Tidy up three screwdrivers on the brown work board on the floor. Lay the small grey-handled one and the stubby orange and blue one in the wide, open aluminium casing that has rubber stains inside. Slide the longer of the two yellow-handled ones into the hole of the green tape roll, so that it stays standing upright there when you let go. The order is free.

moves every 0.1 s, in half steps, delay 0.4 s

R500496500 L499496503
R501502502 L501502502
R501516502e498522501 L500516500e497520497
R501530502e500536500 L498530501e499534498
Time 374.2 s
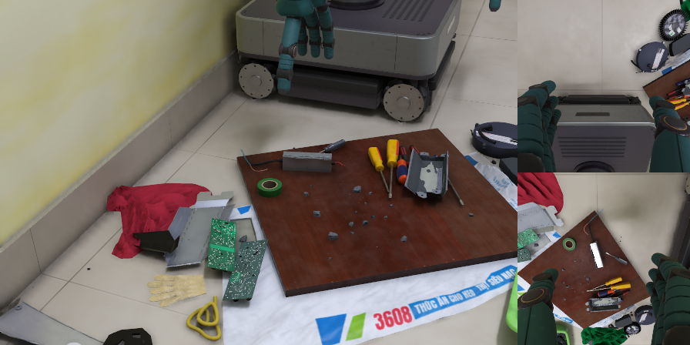C532 R521669648500600500538500593202t500381732i537616735m500616735r463616735e538474630 L671653740500600500462500408201t500620732i537383734m500383734r463383734e695462769

R501532502e500538500 L497532503e499538498
R498518501e500524500 L500518500e499524498
Le496512495
hold
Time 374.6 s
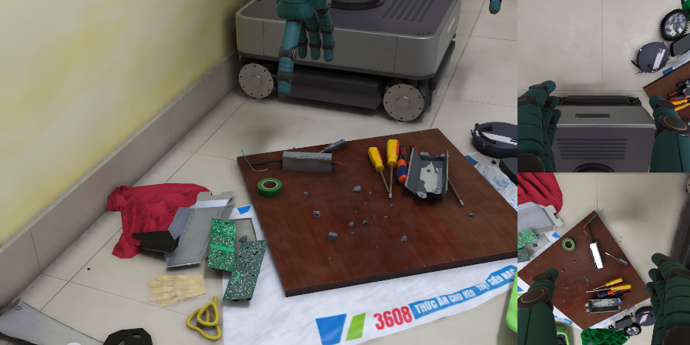C532 R521673648500600500538500593202t500381732i537616735m500616735r463616735e538478630 L671658740500600500462500408201t500620732i537383734m500383734r463383734e695466769

R500496500
hold
hold
Ri500502499r500502499
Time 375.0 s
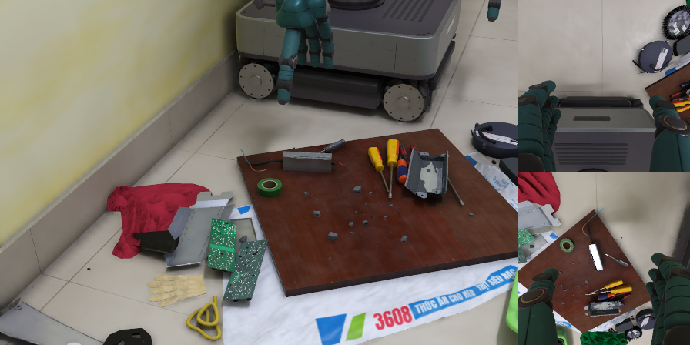C532 R521676648500600500538500593202t500381732i537616735m500616735r463616735e538480630 L671660740500600500462500408201t500620732i537383734m500383734r463383734e695468769

Ri500512495r500512495
Ri500523489r500523489
Ri500532483r500532483
Ri500532481r500532481
Ri500526482r500526482
hold
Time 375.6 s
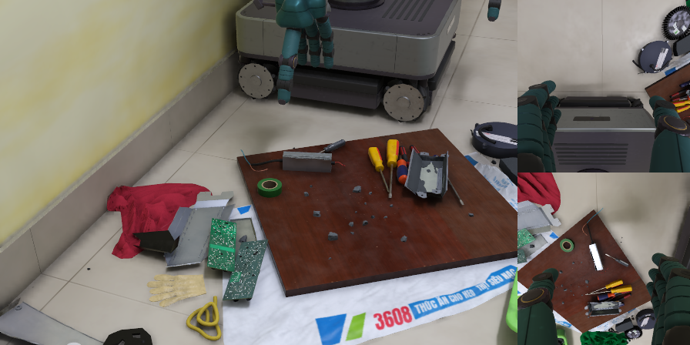C532 R521676648500600500538500593202t500381732i537627730m500616735r463627730e538481630 L671660740500600500462500408201t500620732i537383734m500383734r463383734e695469769

Ri500508493r500508493
Ri500503497r500503497
Rt500496497m500501499
Rt500493496m500487504
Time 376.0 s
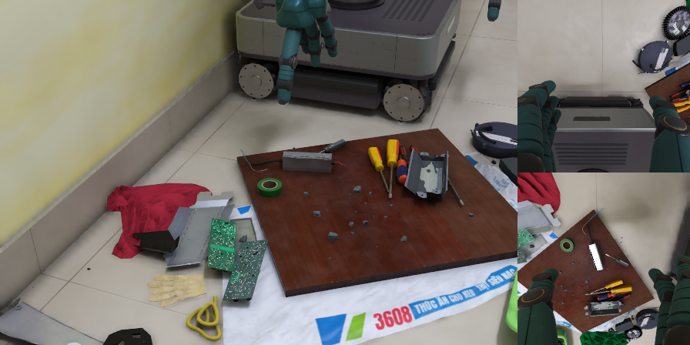C532 R521676648500600500538500593202t500380732i537661709m500616735r463661709e538480630 L671660740500600500462500408201t500620732i537383734m500383734r463383734e695469769

Rt500519507
Rt500519508m500487504
Rm500487503
Rt500519506m500487503
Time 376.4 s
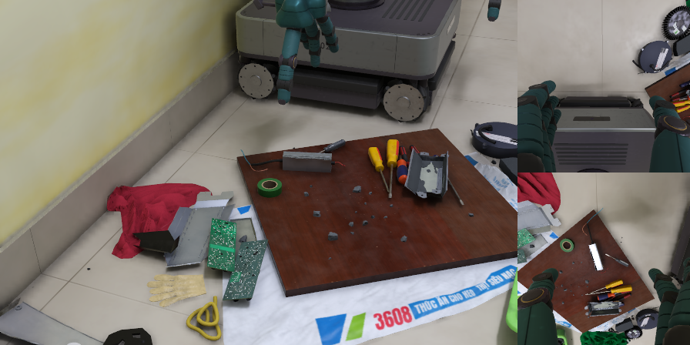C532 R521676648500600500538500593202t500379731i537664707m500616734r463664707e538480630 L671660740500600500462500408201t500620732i537383734m500383734r463383734e695469769

Rt500520506m500487503
Rt500520505m500487502
Rt500516503m500487502
Rt500511502m500487502
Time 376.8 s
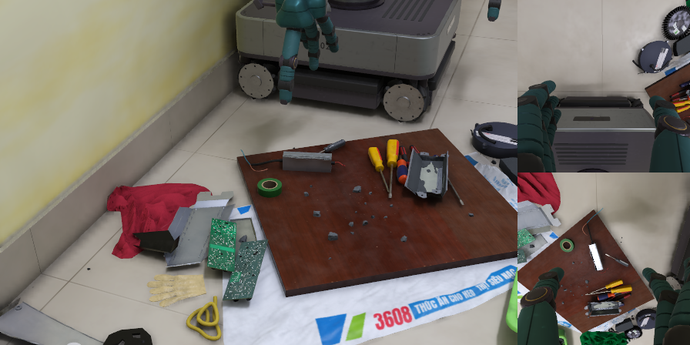C532 R521676648500600500538500593176t500395738i537664706m500599739r463664706e538481630 L671660740500600500462500408201t500620732i537383734m500383734r463383734e695469769

Rt500509501m500487501
Rt500508500m500487501
Rt500506500m500487501
Rt500506499m500487500
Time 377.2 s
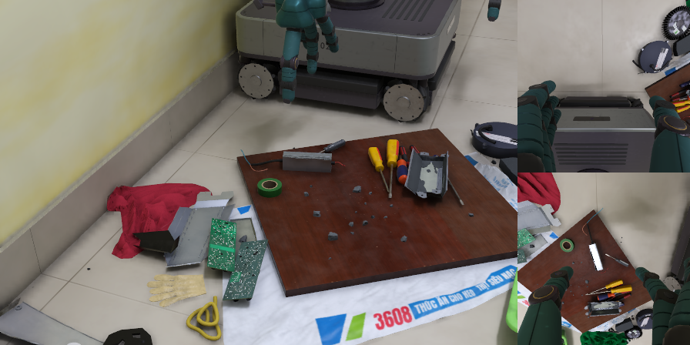C532 R521676648500600500538500593137t500417743i537664706m500582743r463664706e538481630 L671660740500600500462500408201t500620732i537383734m500383734r463383734e695469769

Rt500507499m500487500
R500494500t500508499m500487499
Rt500509499m500488499
Rt500509499m500490499
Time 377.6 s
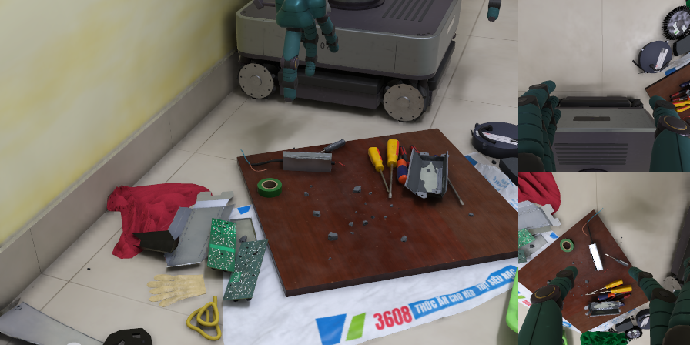C532 R521676648500600500538500593117t500424743i537664706m500568744r463664706e538481630 L671660740500600500462500408201t500620732i537383734m500383734r463383734e695469769

Rt500509499m500492499
Rt500509498m500494498
Rt500508498
R503502503500516500500t500508498m500496499
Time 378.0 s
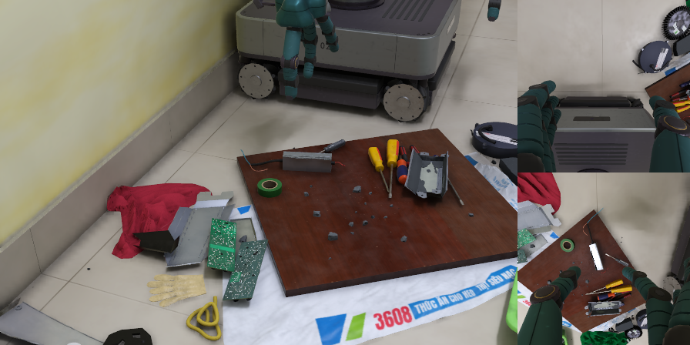C532 R521676648500600500538500593089t500434742i537664706m500552743r463664706e538480630 L671660740500600500462500408201t500620732i537383734m500383734r463383734e695469769

R506508506500538500500t500508497m500496498
R509516508501560502500t500508497m500496498
R511520507503574501500t500508497m500497498
R513522506502582499500t500508497m500496498
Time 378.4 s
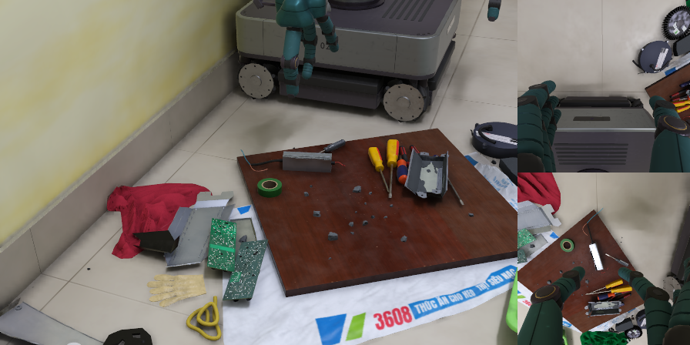C532 R521676648500600500542500591073t500444740i537664706m500545741r463664706e537480630 L671660740500600500462500408201t500620732i537383734m500383734r463383734e695469769

R513522506502582499500t500508497m500496498
R514522510502582499500t500508496m500496498
R513522508502582499500t500508496m500496498
R513524508502582499500m500496498e461528521
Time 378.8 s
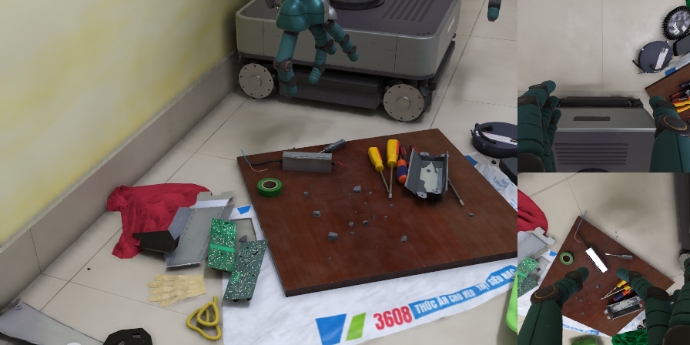C532 R523681649500600501583500555059t500453737i537664706m500541738r463664706e531484632 L671660740500600500462500408201t500620732i537383734m500383734r463383734e695469769

R513524508504582499500e461530523
R512522511504580499500m500498499e463530523
R511522507501580497500
R514524510501582497500
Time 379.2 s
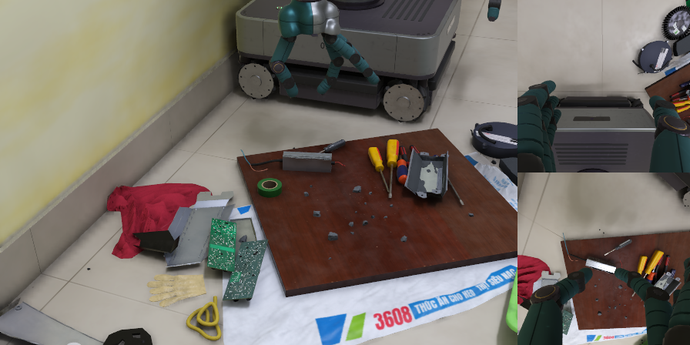C532 R527687651501600503600500492045t500463732i537664706m500536736r463664706e524489636 L671660740500600500462500408201t500620732i537383734m500383734r463383734e695469769

R513522506499582496500
R513522508499580496500
R511524509498580494500
R513524508498582494500
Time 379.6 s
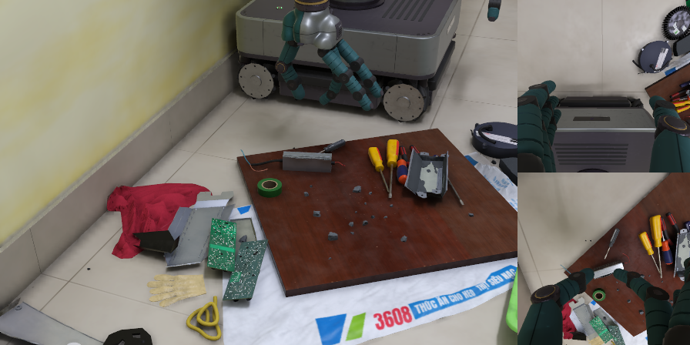C532 R529692653503600504579500439043t500463732i537664706m500534735r463664706e516496641 L671660740500600500462500408201t500620732i537383734m500383734r463383734e695469769

R512522511498582494500e427544566
R514522510498580494500e424548577
R511524507496580495500e424554588
R513524508497582497500e427560600
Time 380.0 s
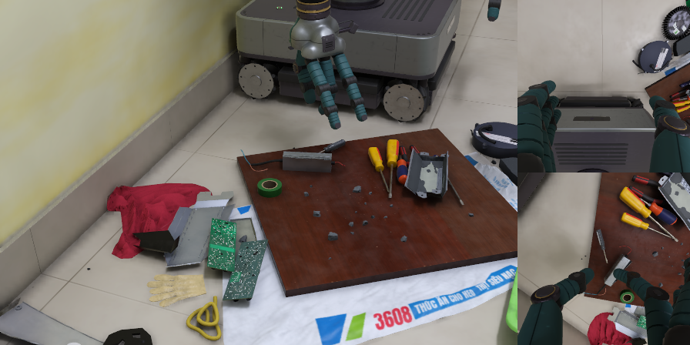C532 R532698655505600501526500403042t500464732i537664706m500534735r463664706e505503650 L671660740500600500462500408201t500620732i537383734m500383734r463383734e695469769

R514524510496582495500e431566611
R513522508494582496500e447566608
R513524508493582498500e472560587
R514524510493582498500e493552563
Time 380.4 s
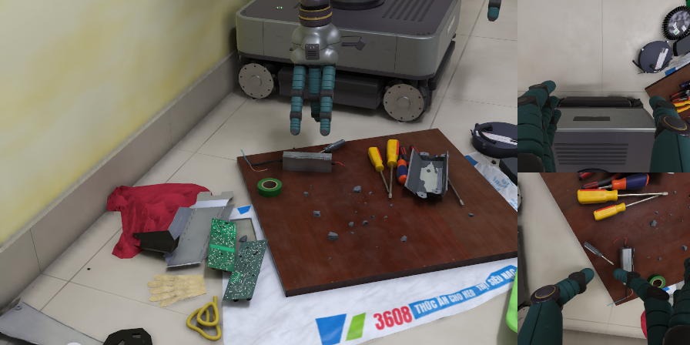C532 R535705657506600497454500411042t500464732i537664706m500534735r463664706e492513665 L671660740500600500462500408201t500620732i537383734m500383734r463383734e695469769

R516524510491582499500e507548546
R516524510492582501500e516546535
R516524510494582500500e525542524
R516524510494582500500e533538512
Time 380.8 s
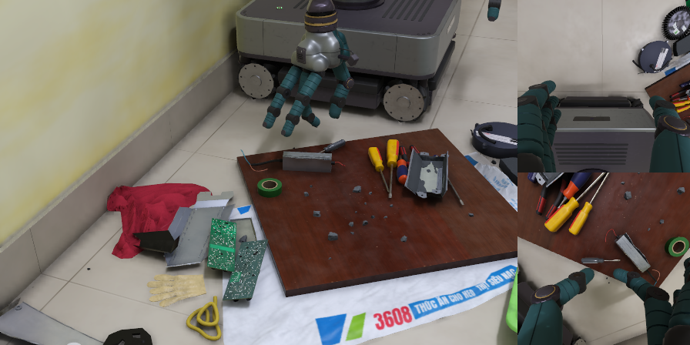C532 R538710658504600493413500450042t500464732i537664706m500534735r463664706e487525681 L671660740500600500462500408201t500620732i537383734m500383734r463383734e695469769

R518524509496580501500e540534501
R517524507496578501500e545528489
R513522506496574501500e549522477
R513516506496558501500e546514472
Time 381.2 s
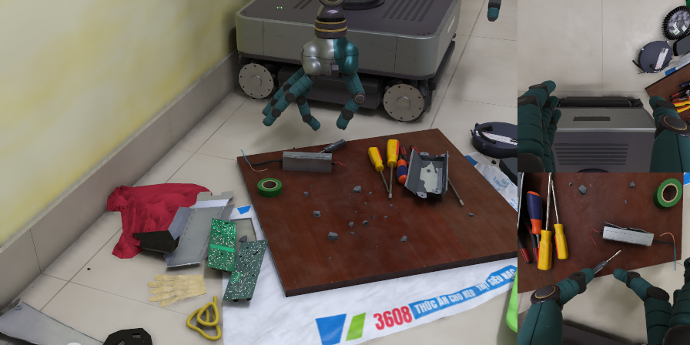C532 R541717660497599489403499522042t500464732i537664706m500534735r463664706e492533685 L671660740500600500462500408201t500620732i537383734m500383734r463383734e695468769

R508510506497542503500e539506472
R503502503499522503500e527502481
R502498499
hold
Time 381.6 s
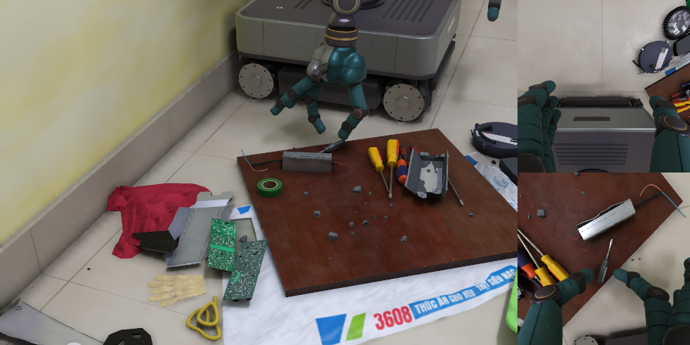C532 R543722662491599491426500568042t500464732i537664706m500534735r463664706e501538682 L671660740500600500462500408201t500620732i537383734m500383734r463383734e695469769

R500496500500498500500
R500496500t500490498m500512497
R499510503t500492487m500507485e520506489
R499526504t500497480m500501476e539512483
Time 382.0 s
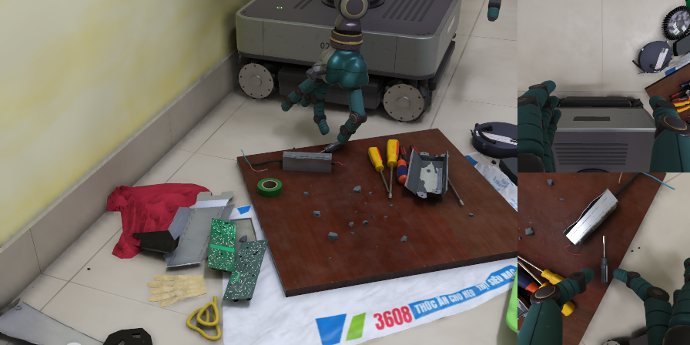C532 R544723662489599491437500578042t500464732i537664706m500534735r463664706e504538680 L671660740500600500462500408201t500620732i537383734m500383734r463383734e695469769

R499536504t500503479m500495480e544520494
R497536503t500507485m500492489e540526506
R497534503m500491497e533526512
R501528502t500504497m500494499e530524513
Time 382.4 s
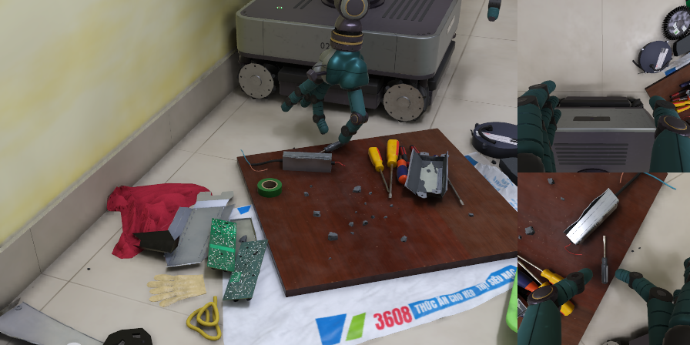C532 R544725662489599491437500578053t500458726i537664706m500539726r463664706e507539678 L671660740500600500462500408201t500620732i537383734m500383734r463383734e695469769

R498522501t500502501m500495500
R500516500t500504503m500498500
R500508500t500496504i500499501m500496499r500499501
R501500502t500501500i500501500m500499500r500501500
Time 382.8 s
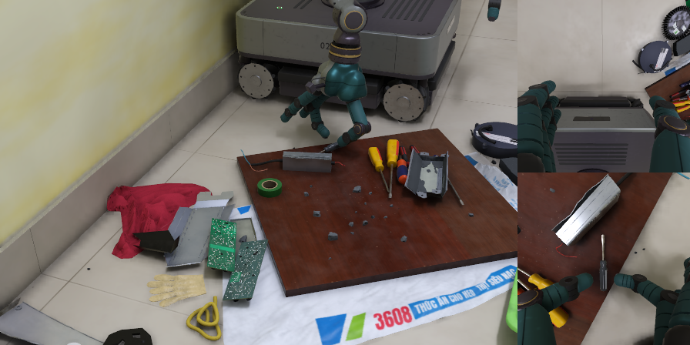C532 R544735663489599491437500578034t500467705i537664706m500529710r463664706e515544680 L671660740500600500462500408201t500620732i537383734m500383734r463383734e695469769

Rt500501499i500500501m500498499r500500501
Rt500506497i500494506m500495498r500494506
Rt500505500i500499501m500500501r500499501
Rt500505500m500496501
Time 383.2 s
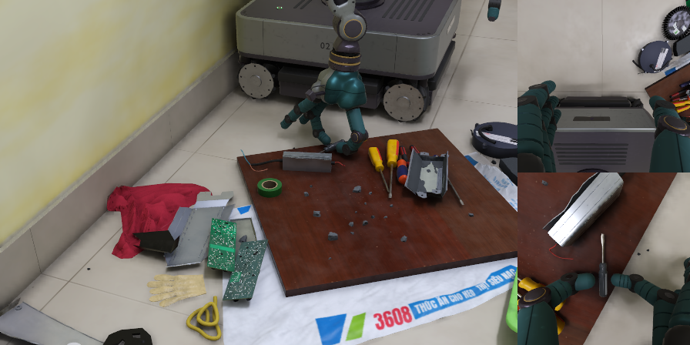C532 R544738663489599491437500578032t500466709i537664707m500526710r463664706e518547682 L671660740500600500462500408201t500620732i537383734m500383734r463383734e695469769

Rt500504501m500497502
Rt500504500m500495500
Rt500504500m500495500
Rt500504500m500495500
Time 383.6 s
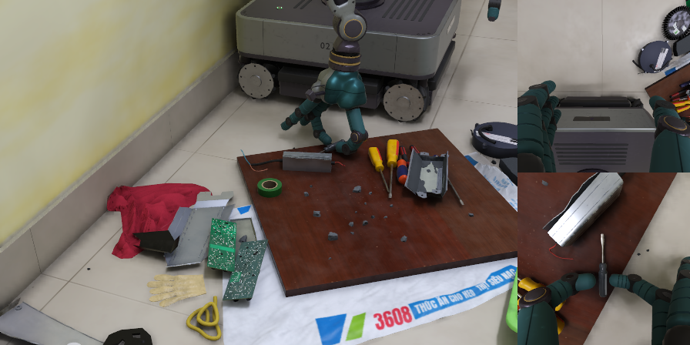C532 R544738663489599491437500578025t500471707i537661710m500524710r463661710e518547682 L671660740500600500462500408201t500620732i537383734m500383734r463383734e695469769

Rt500504500m500495500
Rt500499500m500499500
Rt500501499i500499500m500497498r500499500
R500498500t500501498i500494505m500496497r500494505
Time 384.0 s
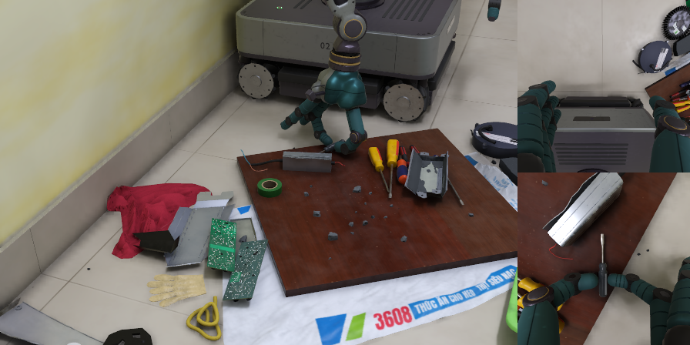C532 R544738663489599491437500578016t500475708i537663708m500519711r463663708e518547682 L671660740500600500462500408201t500620732i537383734m500383734r463383734e695469769

Rt500502498i500490508r500490508
Rt500503498i500492506m500496498r500492506
Rt500503499i500495504r500495504
Ri500499501m500496499r500499501
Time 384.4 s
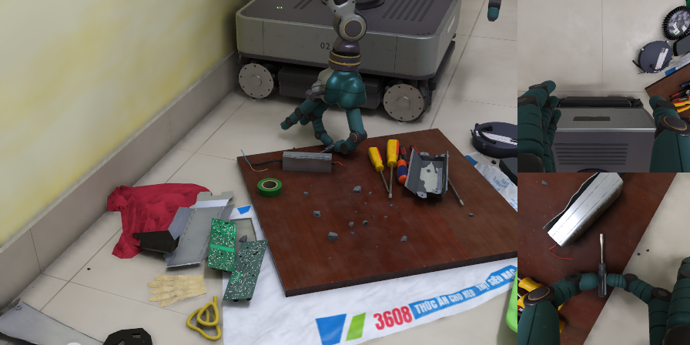C532 R544738663489599491437500578013t500476708i537656714m500516710r463656714e518547682 L671660740500600500462500408201t500620732i537383734m500383734r463383734e695469769

Ri500501499r500501499
hold
hold
R500490500i500497502r500497502
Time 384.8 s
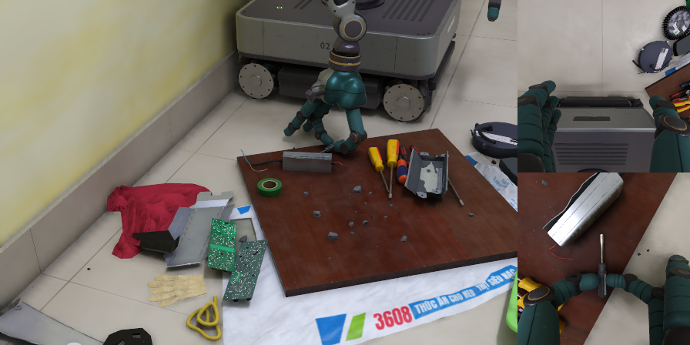C532 R544738663489599491437500578012t500476707i537647721m500516710r463647721e518547682 L671660740500600500462500408201t500620732i537383734m500383734r463383734e695469769

R500480500i500495503r500495503
R500466500t500503499m500496498
R501452502i500496502r500496502
R502432499i500496502r500496502
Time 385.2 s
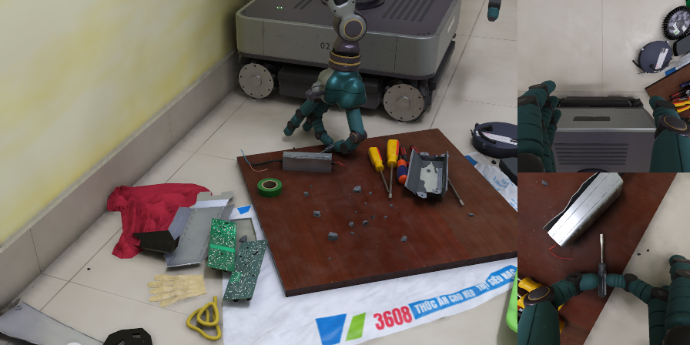C532 R544737663489599491437500578011t500477707i537646721m500515710r463646721e517546682 L671660740500600500462500408201t500620732i537383734m500383734r463383734e695469769

R507416496502498499500i500496502r500496502
R529420478504490499500t500503499i500495503r500495503e479446450
R554438459504482499500i500495502r500495502
R577466447506478498500
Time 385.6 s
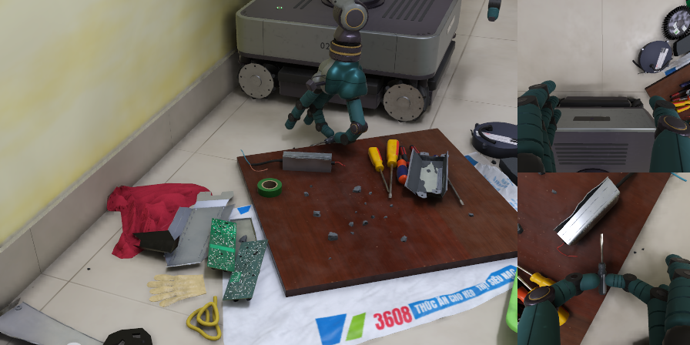C532 R544727663489599490437501577010t500477707i537640725m500515710r463640725e508539678 L671660740500600500462500408201t500620732i537383734m500383734r463383734e695469769

R588486440506474498500i500497501r500497501
R588496435504472499500i500498501r500498501
R588494435504472499500e599490449
R588492435504474499500e597490456
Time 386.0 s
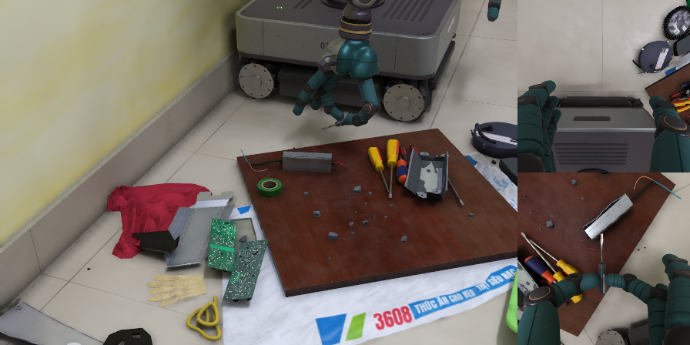C532 R557714653492599491426500568010t500477708i537633728m500515710r463633728e510529666 L671660740500600500462500408201t500620732i537383734m500383734r463383734e695469769

R589492437503474497500e599490461
R589494437503472497500e600492471
R586492436503474497500e597496481
R581492440501476497500e585502491
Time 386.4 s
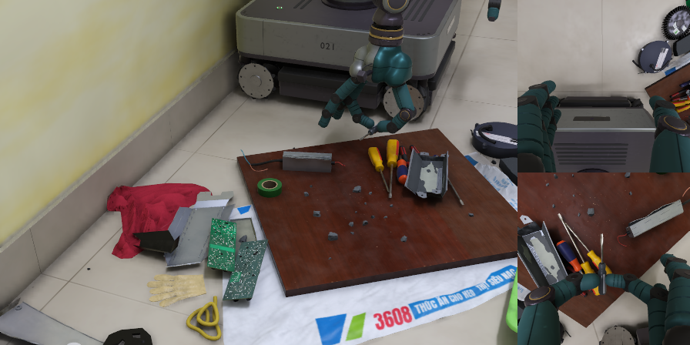C532 R574714641494600492415499553010t500477708i537632729m500515710r463632729e531527655 L671660740500600500462500408201t500620732i537383734m500383734r463383734e695468769

R571492447501478497500e570508500
R557494460501482497500e549512507
R539494472499488498500e532514508
R519496487497494499500
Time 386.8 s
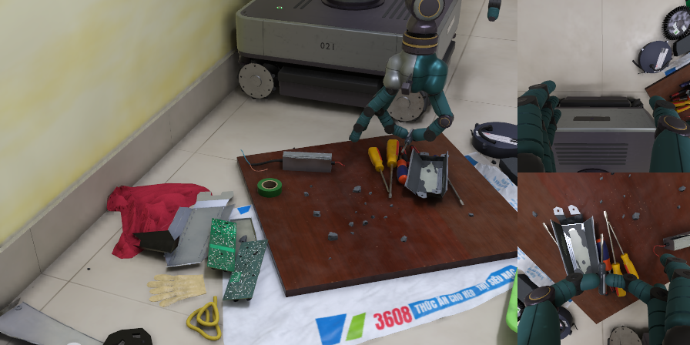C532 R595714626498600495406499533010t500477708i537632729m500515710r463632729e551526650 L671660740500600500462500408201t500620732i537383734m500383734r463383734e695468769

hold
hold
hold
hold
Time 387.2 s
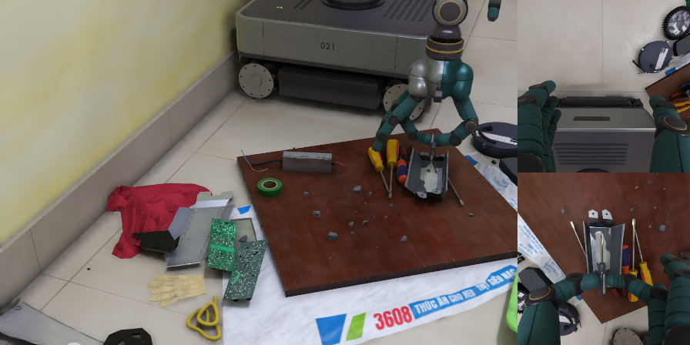C532 R603713621498600496403499525010t500477708i537632729m500515710r463632729e559527651 L671660740500600500462500408201t500620732i537383734m500383734r463383734e695469769

R500496500
R497506499
R496524499501500504500
R492540501501500508500
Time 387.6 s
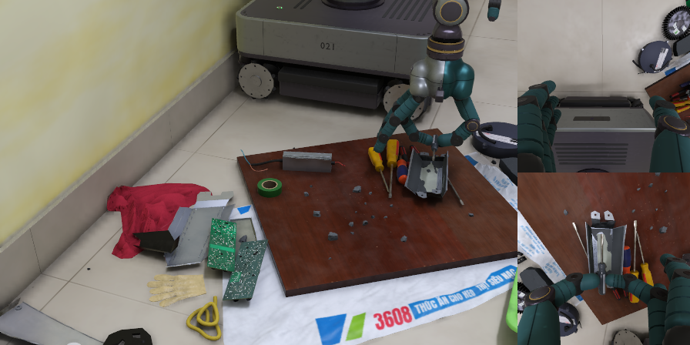C532 R603714621499600495403500526010t500477708i537632729m500515710r463632729e559527651 L671660740500600500462500408201t500620732i537383734m500383734r463383734e695468769

R494546500500500506500
R495542497497500505500
R497532499
R500518500
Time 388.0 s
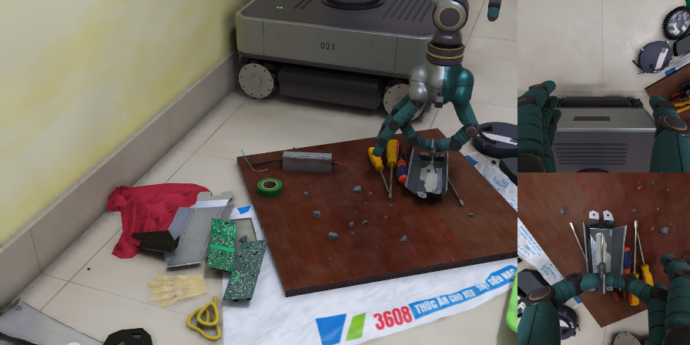C532 R602719621496600497403497525010t500477708i537632729m500515710r463632729e563534656 L671660740500600500462500408201t500620732i537383734m500383734r463383734e695468769

R499504498
R499498498
hold
hold
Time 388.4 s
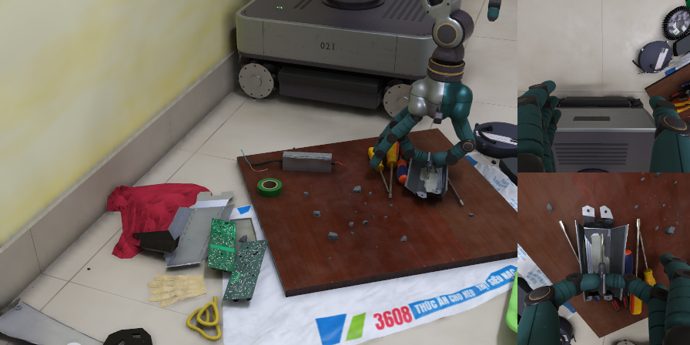C532 R601727621494600497403495526010t500477708i537632729m500515710r463632729e570544667 L671660740500600500462500408201t500620732i537383734m500383734r463383734e695468769

hold
hold
R498494501500500500500t500501499m500498499
Rt500499500m500499500
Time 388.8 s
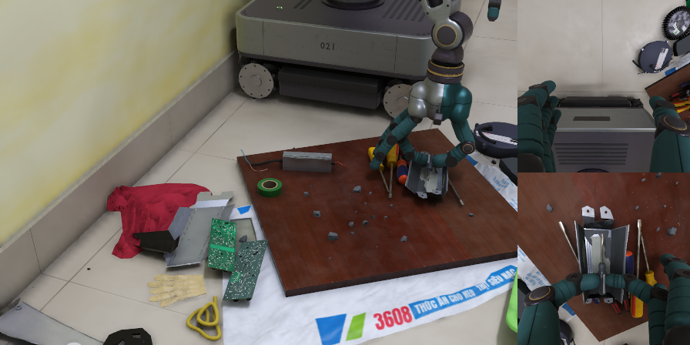C532 R601727620494600496403495525010t500477708i537632729m500515710r463632729e570544667 L671660740500600500462500408201t500620732i537383734m500383734r463383734e695468769

Rm500501500
R501494502t500498500m500502500
Rt500497500m500503500
Rt500496500m500504500
Rt500494500i500513492m500508500r500513492
